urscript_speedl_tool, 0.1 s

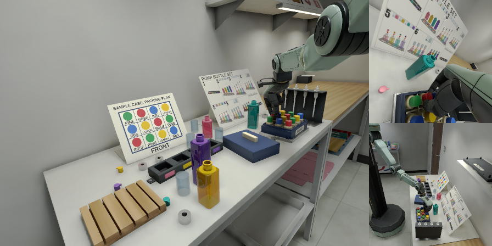R 395 291 868, 19 98 -7, 1 7 100, 8, tips 20 37 149, 21 75 150, 9 54 75, -13 52 67. Base. Camera 378, -2 33 94, 100 7 0

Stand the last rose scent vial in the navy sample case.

speedl(in_tool([0.000, 0.000, 0.000, 0.00, 0.00, 0.00]), a=5)
rq_move(255)
set_thumb([-0.006, -0.050, 0.010])
set_index([-0.006, 0.051, 0.010])
set_middle([0.000, 0.000, 0.000])
set_ring([0.000, 0.000, 0.000])
set_base([0.000, 0.000, 0.00])
